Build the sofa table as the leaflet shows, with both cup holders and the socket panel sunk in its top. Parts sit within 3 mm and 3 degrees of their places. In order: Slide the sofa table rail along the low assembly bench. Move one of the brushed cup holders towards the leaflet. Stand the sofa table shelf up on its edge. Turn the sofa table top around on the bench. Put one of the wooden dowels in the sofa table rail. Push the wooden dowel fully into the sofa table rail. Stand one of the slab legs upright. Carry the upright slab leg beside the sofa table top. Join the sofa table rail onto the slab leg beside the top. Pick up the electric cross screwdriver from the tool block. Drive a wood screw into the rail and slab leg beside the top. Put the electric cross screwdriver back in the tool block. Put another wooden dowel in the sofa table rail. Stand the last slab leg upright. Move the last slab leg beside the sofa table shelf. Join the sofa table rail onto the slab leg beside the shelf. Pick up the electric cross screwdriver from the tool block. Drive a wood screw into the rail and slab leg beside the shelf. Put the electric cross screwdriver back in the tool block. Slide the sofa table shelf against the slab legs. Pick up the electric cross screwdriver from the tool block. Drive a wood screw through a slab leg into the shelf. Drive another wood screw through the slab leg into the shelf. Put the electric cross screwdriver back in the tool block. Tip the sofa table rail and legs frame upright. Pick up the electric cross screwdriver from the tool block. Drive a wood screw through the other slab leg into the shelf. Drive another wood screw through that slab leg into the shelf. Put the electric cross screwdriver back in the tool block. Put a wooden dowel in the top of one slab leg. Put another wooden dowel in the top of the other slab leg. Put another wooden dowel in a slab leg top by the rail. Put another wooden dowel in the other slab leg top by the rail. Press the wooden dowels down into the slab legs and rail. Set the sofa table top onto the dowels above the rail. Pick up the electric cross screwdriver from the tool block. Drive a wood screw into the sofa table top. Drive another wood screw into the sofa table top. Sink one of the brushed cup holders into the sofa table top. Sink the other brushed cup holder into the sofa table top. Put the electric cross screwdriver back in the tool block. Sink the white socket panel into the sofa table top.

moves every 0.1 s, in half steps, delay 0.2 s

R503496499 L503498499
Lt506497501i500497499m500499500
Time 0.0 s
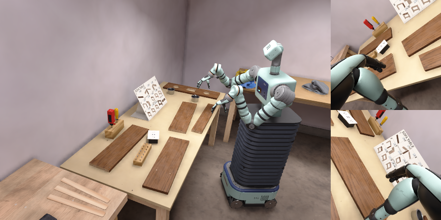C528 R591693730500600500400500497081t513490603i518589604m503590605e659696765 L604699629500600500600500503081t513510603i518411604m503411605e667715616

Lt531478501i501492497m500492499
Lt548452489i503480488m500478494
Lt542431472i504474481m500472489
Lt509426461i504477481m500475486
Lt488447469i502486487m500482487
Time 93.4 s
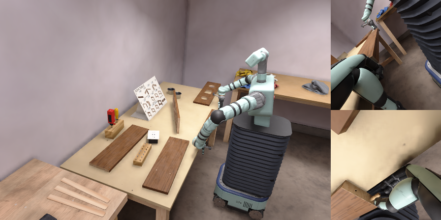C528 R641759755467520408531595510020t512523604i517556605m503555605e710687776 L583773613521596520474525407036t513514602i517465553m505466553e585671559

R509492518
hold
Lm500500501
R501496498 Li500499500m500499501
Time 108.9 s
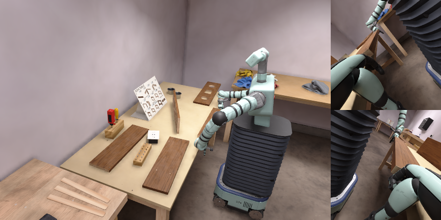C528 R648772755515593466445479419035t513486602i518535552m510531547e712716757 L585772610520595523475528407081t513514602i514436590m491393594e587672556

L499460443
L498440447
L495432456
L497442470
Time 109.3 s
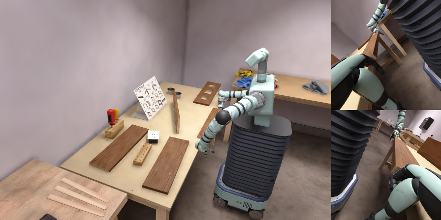C528 R648772755516593466445480419035t513486602i518535552m510531547e712716757 L585767599520595523475527407081t513514602i514436590m486380584e591666550

L498462480
L499482491
hold
hold
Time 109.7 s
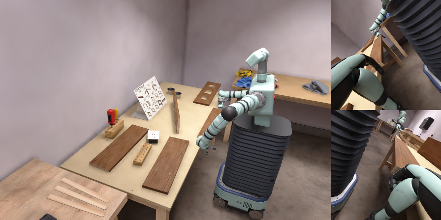C528 R648772755516593466445480419035t513486602i518535552m510531547e712716757 L584755592520595523475527407081t513514602i514436590m486379583e596656544

hold
R499498496
R496498492
R494498487503498499500
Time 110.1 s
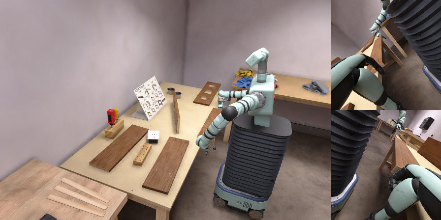C528 R648772755516593467445480419035t513486602i518535552m510531547e712716757 L584755591520595523475527407081t513514602i514436590m486379583e596656544

R490498484
R490498484
R490498484
R491498482
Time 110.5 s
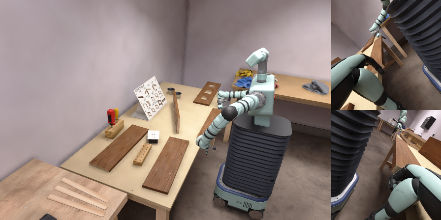C528 R646772752516593467446481418035t513486602i518535552m510531547e711716757 L584755591520595523475528407081t513514602i514436590m486379583e596656544

R494498481
R494498481
R493498483
R494498487
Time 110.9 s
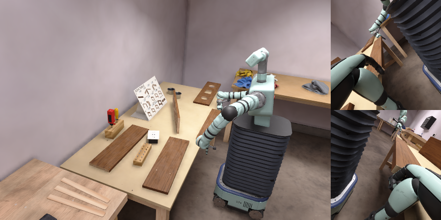C528 R644772749516593468446481418035t513486602i518535552m510531547e711717756 L584755591520595523475528407081t513514602i514436590m486379583e596656544

R496498492
R499498496
hold
R501498498m501500500
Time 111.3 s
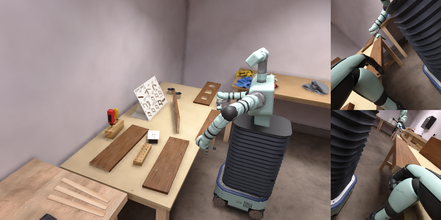C528 R643772746516593468446481418035t513486602i518535552m510531547e710718755 L584755591520595523475528407081t513514602i514436590m486379583e596656544

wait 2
R502498501
R503498503
R506498508
R508496513m501501501
R512494521
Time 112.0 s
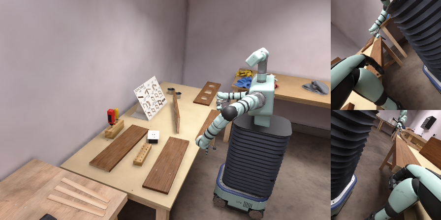C528 R643772746516593468446481418035t513486602i518535552m510531547e710718755 L584755591520595523475528407081t513514602i514436590m486379583e596656544

R515494524
R513494519m501500501
R510494514
R508496509
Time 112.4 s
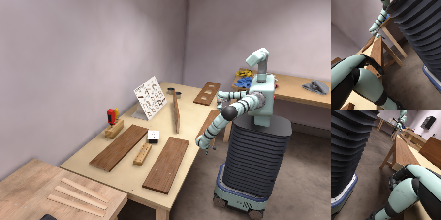C528 R645772750516593468446481418035t513486602i518536552m510531547e711716756 L584755591520595523475528407081t513514602i514436590m486379583e596656544

R503498503
hold
hold
R497486501502504501500 L499490504499496502500
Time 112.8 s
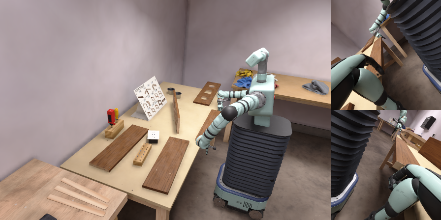C528 R646771752516593468446481418035t513486602i518536552m510531547e712716757 L584755591520595523475528407081t513514602i514436590m486379583e596656544

R492474504502508501500 L494482511499492502500
R487460506504514501500 L490474518500486500500
R481446506505520504500 L484466524499480502500
R473434506505526504500e517490506 L479456533499474504500
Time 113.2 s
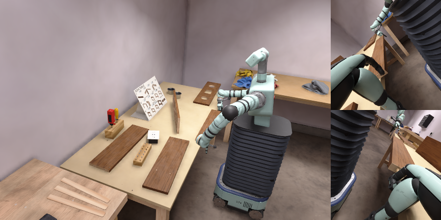C528 R645768753515594468442482420035t513486602i518536552m510531547e713715758 L583752593518595523479527406081t513514602i514436590m486379583e596654543

R465424505505532504500 L474448540499468502500
R461422502507534504500 L471444543499466502500
R458424499506534506500 L471442543499464504500
R455428496506534506500 L473444544499464504500
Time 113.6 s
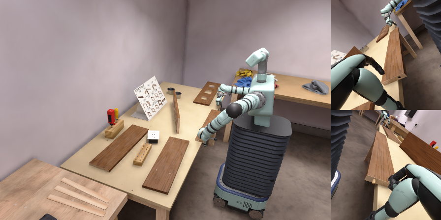C528 R637753755506596471427485434035t513486602i518536552m510531547e717712760 L577743601512596525500526403081t513514602i514436590m486379583e600649540

R454430492506536506500e496494505 L473444544499466504500
R455432490506536506500e492496506 L471442543499466504500
R455432490506534506500e486492510 L471442543499464504500
R453434489506534506500e479490514 L471442545499464504500
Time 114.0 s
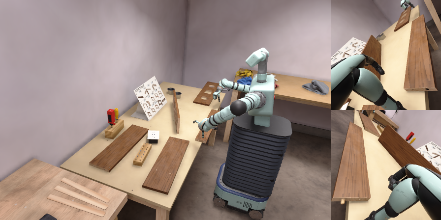C528 R626737754495597476412485455035t513486602i518536552m510531547e718709762 L570731611502597525525524406081t513514602i514436590m486379583e605643538

R453434489506536506500e472488516 L471442545499466504500
R453434489506536506500e463488517 L471442545499466504500
R454434487507534504500e454486519 L471440543499464504500
R454436485507534504500e444484518 L473440544499464504500e482482524
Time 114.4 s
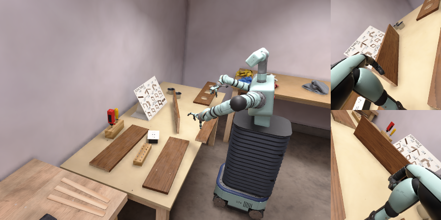C528 R615723752486598484404483479035t513486602i518536552m510531547e714706765 L563719621493597524550524416081t513514602i514436590m486379583e604637540

R452436485506536506500 L473442544498466506500e477492526
R452436487506534506500 L471444543498466506500e473488531
R452436487507534504500 L471442543499466504500e471486539
R454436487507534504500 L471444543499466504500e468482546
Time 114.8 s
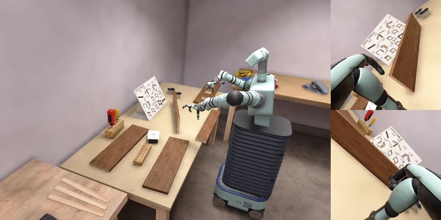C528 R604709749480598494402480504035t513486602i518536552m510531547e702702769 L556706631485597519570524433081t513514602i514436590m486379583e600632546

R456438488507534504500 L473446544498466506500
R462446488507528504500 L478452537499470504500
R470456488505522504500 L483460528499478504500
R480466491503516503500 L489472520499484504500
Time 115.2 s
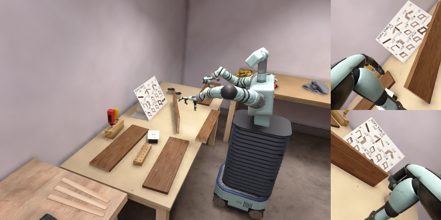C528 R593696747478597506407477528035t513486602i518536552m510531547e683695772 L549695641479597513584525453081t513514602i514436590m486379583e594628556

R489478494503510503500 L494480513499490502500
R497488497501506503500
R501494498 L501494503499498502500
hold
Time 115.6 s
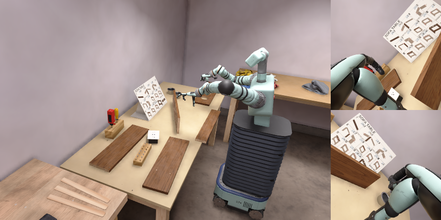C528 R588690746476597511411474537035t513486602i518536552m510531547e673690771 L546690645476597510589526462081t513514602i514436590m486379583e591623564

L503498499500500500500
hold
hold
hold
R503498499 L501496498
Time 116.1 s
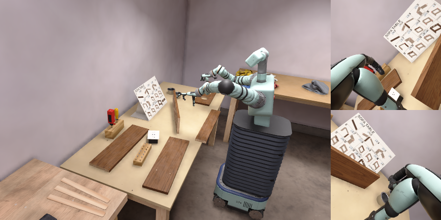C528 R588690746476597511411474538035t513486602i518536552m510531547e672690771 L546690645476597510589526462081t513514602i514436590m486379583e591623564

hold
L503498499
L503498499
hold
Lt512448500i504484511m510539517
Lt514424483i507474512m518573505
Lt511435480i507477508m517579473
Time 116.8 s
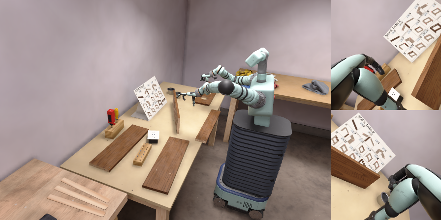C528 R588690746476597511411474538035t513486602i518536552m510531547e672690771 L546690645476597510589526462081t514512602i514435591m486380584e591623564

Lt505466479i507488502m509549458
Lt502487488m501517469
Li503499500
Lt501496495m500500495
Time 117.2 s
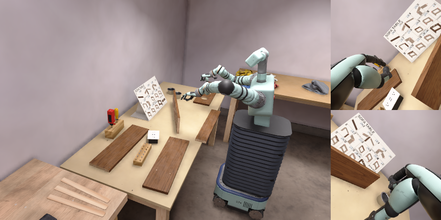C528 R588690746476597511411474538035t513486602i518536552m510531547e672690771 L546690645476597510589526462000t527440586i522409602m505465563e591623564

Lm500500496
hold
Rt504502501i500500501m501500502
Rt526518502i499500523m499496513
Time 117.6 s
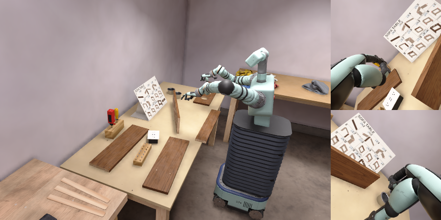C528 R588690746476597511411474538035t513486602i518536552m510531547e672690771 L546690645476597510589526462000t528435580i524408602m505466555e591623564

Rt547545493i501529547m493511546
Rt545569476i504574535m490559556
Rt515578462i507581508m492598524
Rt488561466i503553486m499586493
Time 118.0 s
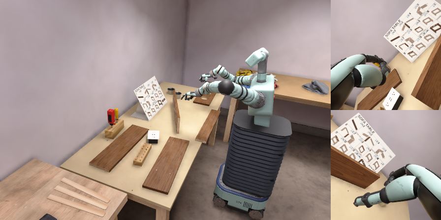C528 R588690746476597511411474538013t551513601i518546591m507530579e672690771 L546690645476597510589526462000t528435580i524408602m504466554e591623564

Rt479535480m504545479
Rt487513493i499503497m503511491
Rt494500503i500495504m501481512
Rt493491511i501488510m501433513
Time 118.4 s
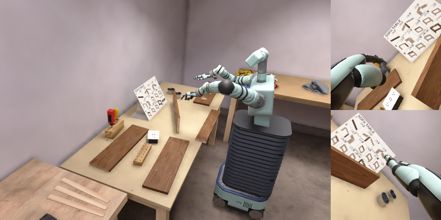C528 R588690746476597511411474538024t552584564i523615586m502625589e672690771 L546690645476597510589526462000t528435580i524408602m504466554e591623564

Rt487486514i502484512m502412480
Rt482484511i501483511m502435450
Rt485489505
Rt492494501i500493503
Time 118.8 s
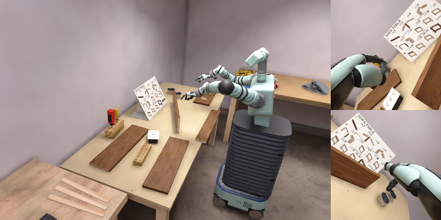C528 R588690746476597511411474538000t539575576i524602597m504544589e672690771 L546690645476597510589526462000t528435580i524408602m504466554e591623564

Rt497498500
Rt499498501m500500498
B500502500
B500507500
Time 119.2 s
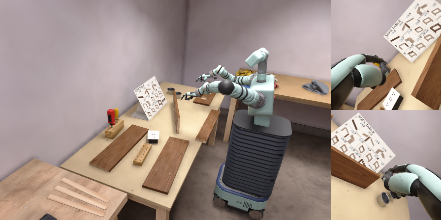C528 R588690746476597511411474538000t528567579i524592602m505534555e672690771 L546690645476597510589526462000t528435580i524408602m504466554e591623564

Rt500499500 B500513500
B499520500
B499528500
B500535500
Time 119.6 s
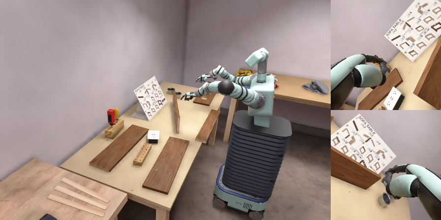C528 R587690743476597510411474538000t527566580i524592602m505534554e671690768 L545690642476597509589526462000t528435580i524408602m504466554e590623561

B500540500
B499546500
B499551500
B499556500
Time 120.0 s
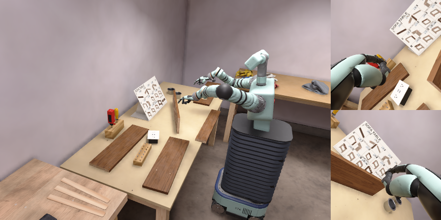C528 R581690727476597511411474538000t527565579i524592602m505534554e665690754 L538690626476597510589526462000t528435580i524408602m504466554e584623547

R502496494 B499560501
B499564501
B499566500
B499568500
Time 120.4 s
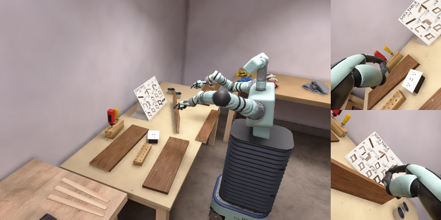C528 R571690703476597510411474538000t527565579i524592602m505534554e656690731 L529690602476597510589526462000t528435580i524408602m504466554e575623524

B499570500
B498570500
B498569500
B499568500
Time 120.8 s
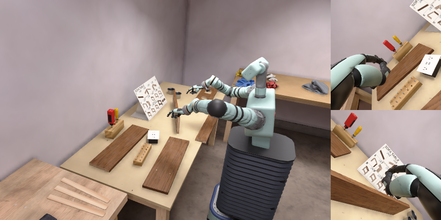C528 R559690674476597511411474538000t527565579i524592602m505534554e645690703 L517690573476597510589526462000t528435580i524408602m504466554e564623496

B499567500
B499565500
B499561500
B499557500
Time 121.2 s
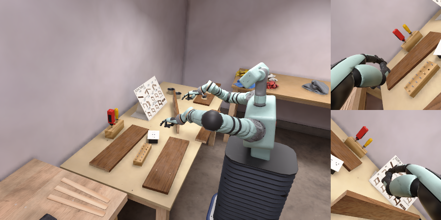C528 R548690645476597511411474538000t527565579i524592602m505534554e633690674 L506690545476597510589526462000t528435580i524408602m504466554e552623467

B499553500
B499548500
B499542500
B500536500
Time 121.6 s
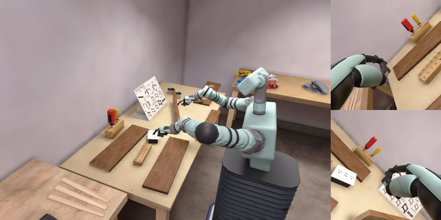C528 R539690622476597511411474538000t527565579i524592602m505534554e624690650 L496690521476597510589526462000t528435580i524408602m504466554e542623443

B500530500
B500524500
B500517500
B500509500
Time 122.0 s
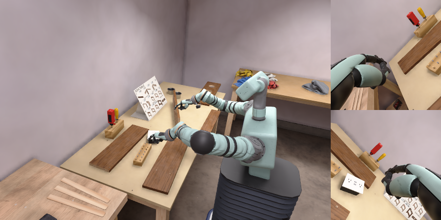C528 R533690608476597511411474538000t527565579i524592602m505534554e618690635 L490690507476597510589526462000t528435580i524408602m504466554e536623428

hold
hold
hold
hold
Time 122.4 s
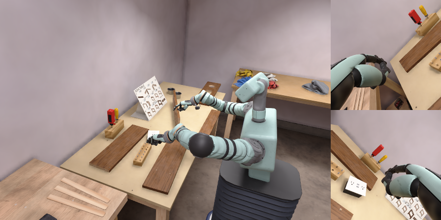C528 R532690605476597511411474538000t527565579i524592602m505534554e616690630 L489690504476597510589526462000t528435580i524408602m504466554e534623423

hold
R506504500 L504506493
R511516504497498501500 L509516490503500499500
R520528509494498500500 L516528484505500497500
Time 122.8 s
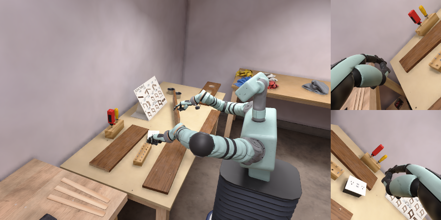C528 R532690605476597511411474538000t527565579i524592602m505534554e616690630 L489690504476597510589526462000t528435580i524408602m504466554e534623423

R527542513494498500500 L522542478506500496500
R533558515491496501500 L526558471508500494500
R539568521489494501500 L530570466509500492500
R543574522487494500500 L533576462509500492500
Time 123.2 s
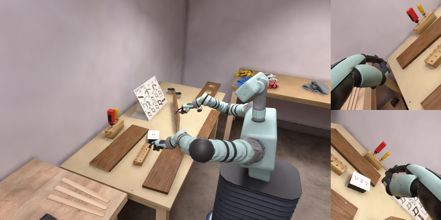C528 R536699607476597506410475537000t527565579i524592602m505534554e623694631 L493698500479597513590525463000t528435580i524408602m504466554e534627420

R545578523487496502500 L534580460511500493500e501542477
R545580523487496502500 L534580460511500493500
R545582523487494500500 L536580459511500493500
R545580523489494501500 L536580459511500491500
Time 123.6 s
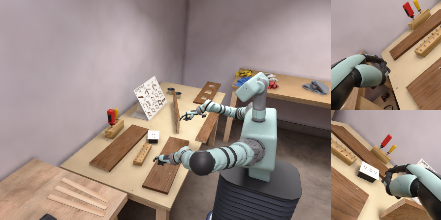C528 R546716612475597495409478536000t527565579i524592602m505534554e643702629 L500716492484596521591523465000t528435580i524408602m504466554e535637414

R543580522489496503500 L534582460511500491500
R541578522487496502500e555514474 L531578462509500492500e502544488
R542572520487494500500e545506479 L531572464508500494500e503542490
R536562518492496499500e534500486 L527562469508500494500e509544484
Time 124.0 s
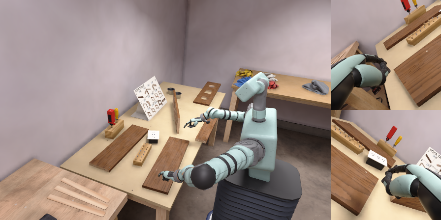C528 R555735617474595485408480534000t527565579i524592602m505534554e660706624 L508735484490595529592520467000t528435580i524408602m504466554e536648408

R527548513494498500500 L523550476508500496500
R520532509494498500500 L516534482505500497500
R515520507496498501500 L510520489503500497500
R507510504 L504508493
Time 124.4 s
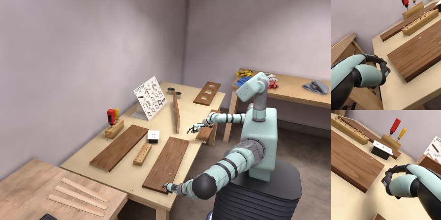C528 R562748620475594478407483532000t527565579i524592602m505534554e668707620 L513748477494594534593518468000t528435580i524408602m504466554e538657405

hold
hold
hold
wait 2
R501496498 L501496503
